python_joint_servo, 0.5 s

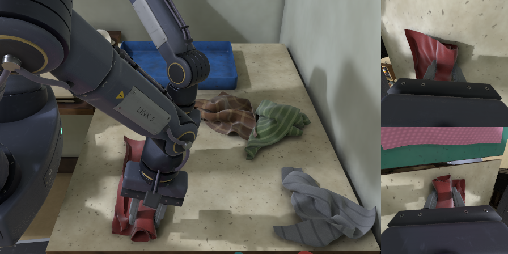R joints 14 41 16 112 -38 50 -51, 369 -198 23, -25 3 -97, -96 11 25, 36. L joints -18 59 9 90 -25 58 -52, 418 2 23, -25 3 -97, 96 -12 -25, 37. Torso joints 490. Base. Camera 398 -712 611, 9 80 -59, 99 -11 0
right.servo_j([0.241, 0.720, 0.272, 1.963, -0.669, 0.867, -0.882])
right.gripper.move(0.036)
left.servo_j([-0.313, 1.034, 0.164, 1.563, -0.443, 1.006, -0.900])
left.gripper.move(0.037)
torso.move(0.490)
base.move(0.000, 0.000, 0.000)

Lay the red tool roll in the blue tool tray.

right.servo_j([0.241, 0.696, 0.285, 1.964, -0.653, 0.888, -0.892])
right.gripper.move(0.031)
left.servo_j([-0.316, 1.015, 0.170, 1.566, -0.438, 1.022, -0.901])
left.gripper.move(0.033)
